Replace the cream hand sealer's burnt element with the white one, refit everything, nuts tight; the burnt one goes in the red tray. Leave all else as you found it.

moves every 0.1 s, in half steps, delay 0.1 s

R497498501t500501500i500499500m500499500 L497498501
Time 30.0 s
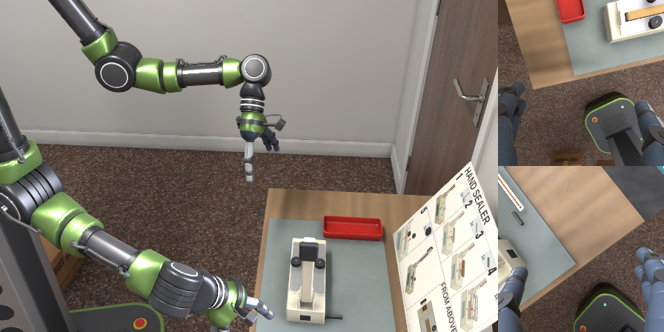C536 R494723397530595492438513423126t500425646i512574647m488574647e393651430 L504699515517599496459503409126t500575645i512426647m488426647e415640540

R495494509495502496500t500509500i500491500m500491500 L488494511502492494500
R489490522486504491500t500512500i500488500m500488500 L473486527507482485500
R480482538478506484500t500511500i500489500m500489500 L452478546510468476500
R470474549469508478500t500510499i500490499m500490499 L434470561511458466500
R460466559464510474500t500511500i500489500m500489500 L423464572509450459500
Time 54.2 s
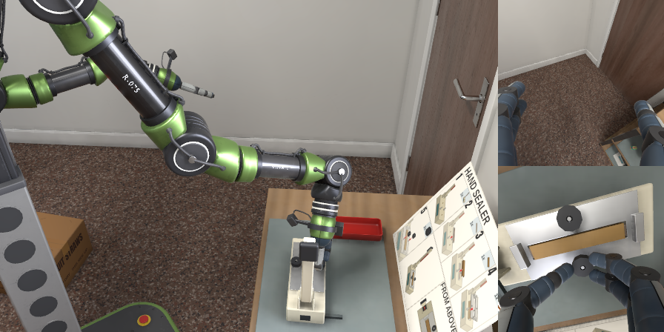C536 R538734460500600501506499600018t500483644i512518646m488517646e461645454 L452681586551557564578500437126t500575645i512426647m488426647e336643517

R496500501499338497500
R496500501499340497500
R494500500499346497500
R494498498499360496500
R494498498499374496500
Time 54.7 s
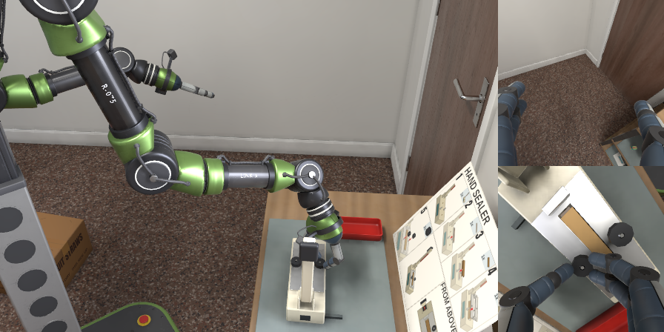C536 R538734460498600500416498554017t500482644i512517646m488516645e444650448 L452681586551557564578500437126t500575645i512426647m488426647e336643517

R494500498499390496500
R496500499499422496500
Rt500511497m500497500
hold
hold
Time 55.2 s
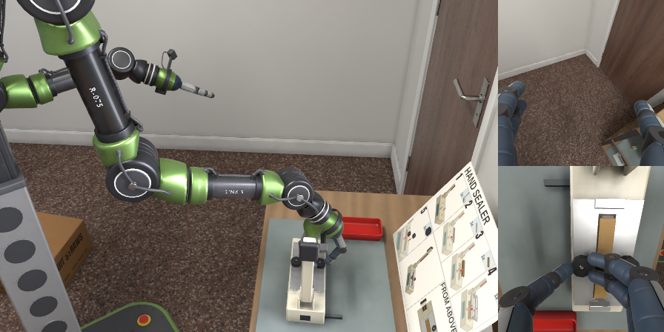C536 R538734460500600499400500498017t500482644i512517646m488516646e440650446 L452681586551557564578500437126t500575645i512426647m488426647e336643517

hold
hold
R497502497502504501500t500507497i500495498
R494502498502512501500t500502499i500498499m500499499
R494502498501540503500t500499500i500501500m500501500
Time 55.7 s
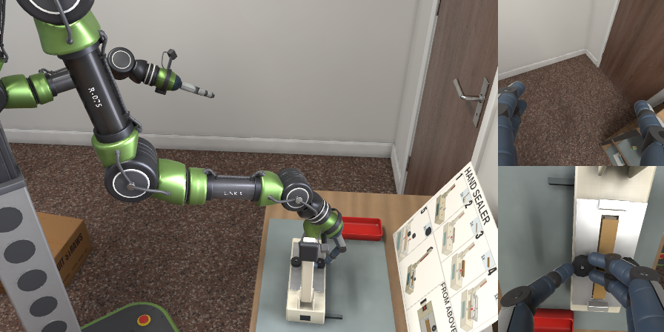C536 R538734460500600500400500498018t500482645i512517646m488516646e439650446 L452681586551557564578500437126t500575645i512426647m488426647e336643517

R494502498500570500500t500498500i500502500m500502500
R497502497500598500500t500499500i500503500m500503500
R497502497500624500500
R499498497500642500500
R501496498499656497500
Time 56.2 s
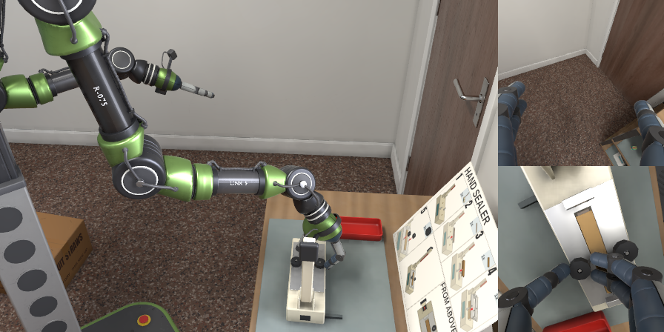C536 R537735460499600501419498558024t500478645i512520646m488519646e445650448 L452681586551557564578500437126t500575645i512426647m488426647e336643517

R503494499497660497500
R501496498496662499500t500502499
R501494498498662499500
R499496497497662501500m500501500
R498496499499662502500
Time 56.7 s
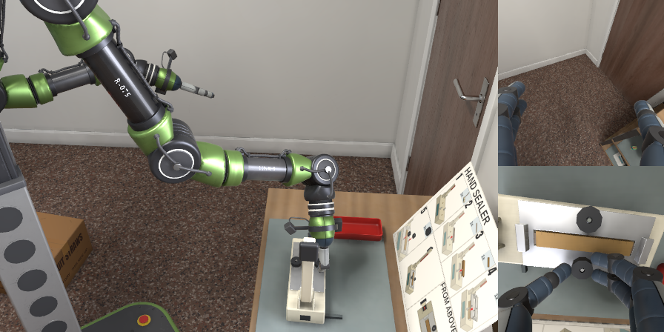C536 R537734460501600501513499599023t500480644i512520646m488520646e463644454 L452681586551557564578500437126t500575645i512426647m488426647e336643517

R498496499499662504500
R496494499501652504500
R496494499501610504500t500499501
hold
Rt500499501
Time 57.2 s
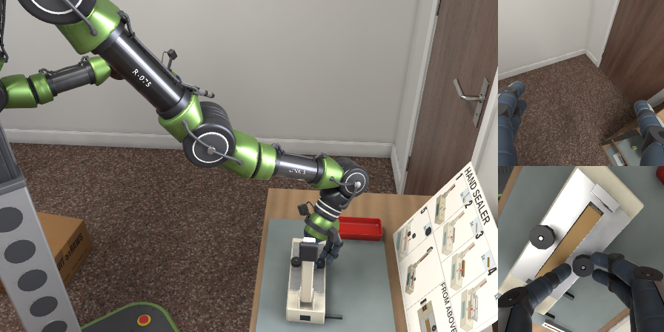C536 R537734460500600499585500553024t500479645i512520646m488520646e478636454 L452681586551557564578500437126t500575645i512426647m488426647e336643517

hold
hold
Ri500500501
Rt500505500i500497501m500496501
R498498499501498498500i500496500
R498498499501496498500i500495500
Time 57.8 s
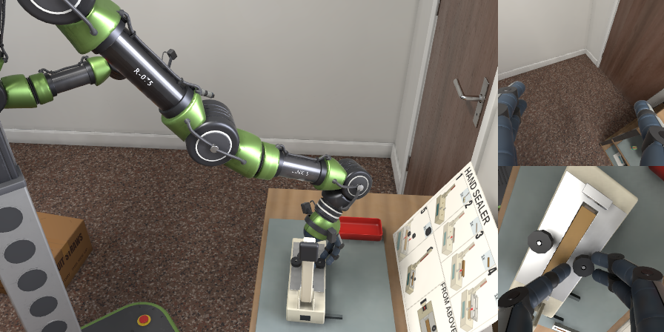C536 R537734460500600500587500550022t500481645i512520647m488520647e479636454 L452681586551557564578500437126t500575645i512426647m488426647e336643517

R498498499500490500500t500502499i500498499m500499499
R498500499500476500500t500506497i500495498m500495498
R498500499500436500500t500511496i500491497m500492497
R498500499500394500500t500511496i500491497m500492497
R498498499500364500500t500511496i500490497m500492497
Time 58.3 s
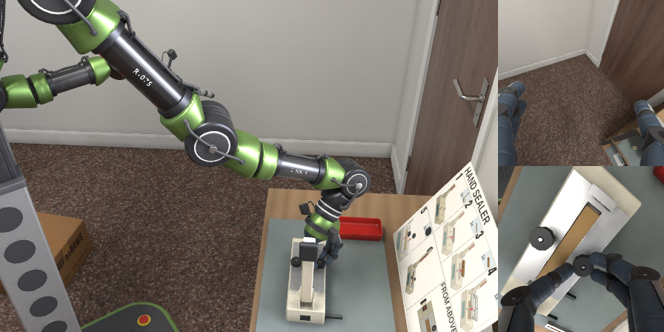C536 R537734460500600500576500566018t500483645i512518646m488518646e475638455 L452681586551557564578500437126t500575645i512426647m488426647e336643517

R497498501498348499500
R497498501498342499500
R497498501498340499500i500491497
R496498501498338499500
R496498501499340497500
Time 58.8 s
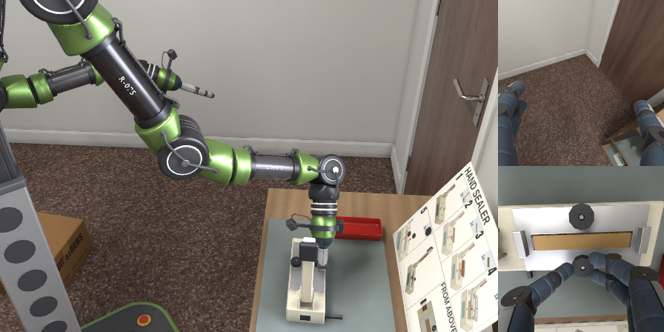C536 R538734460499600501485499599018t500482645i512517646m488517646e457646453 L452681586551557564578500437126t500575645i512426647m488426647e336643517

R496498501499342497500
R494498500499346496500
R494498500499358496500
R494498498499374496500
R494498498499390496500
